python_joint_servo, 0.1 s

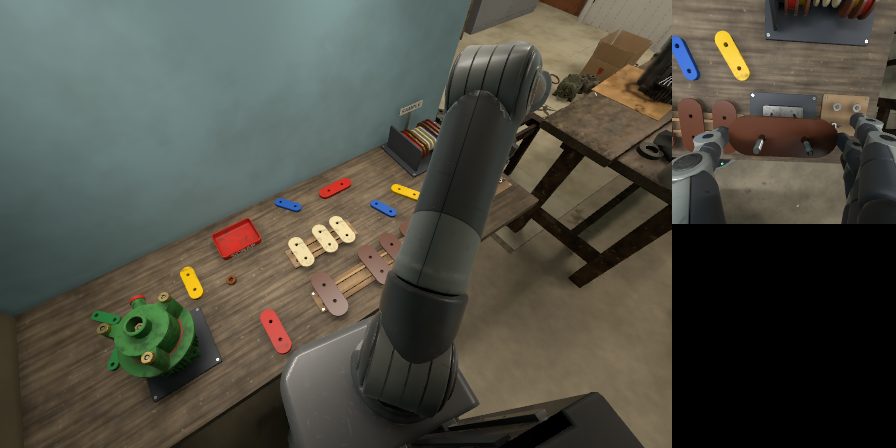R joints 41 48 -21 76 5 67 -6, 476 -530 161, 9 1 -100, 18 -98 1, 141, tips 0 -84 176, 30 95 177, 0 80 179, -30 95 177. Torso joints 794. Base. Head -23 55. Camera 7 128 852, 53 -22 -82, -39 -92 0
arm.servo_j([0.715, 0.841, -0.359, 1.333, 0.095, 1.164, -0.112])
arm.gripper.move(0.141)
arm.move_thumb(0.000, -0.084, 0.176)
arm.move_index(0.030, 0.095, 0.177)
arm.move_middle(0.000, 0.080, 0.179)
arm.move_ring(-0.030, 0.095, 0.177)
torso.move(0.794)
base.move(0.000, 0.000, 0.000)
head.move(-0.399, 0.958)

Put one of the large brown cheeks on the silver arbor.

arm.servo_j([0.787, 0.824, -0.293, 1.397, 0.207, 1.066, -0.181])
arm.gripper.move(0.126)
arm.move_thumb(0.000, -0.074, 0.179)
arm.move_middle(0.000, 0.066, 0.182)
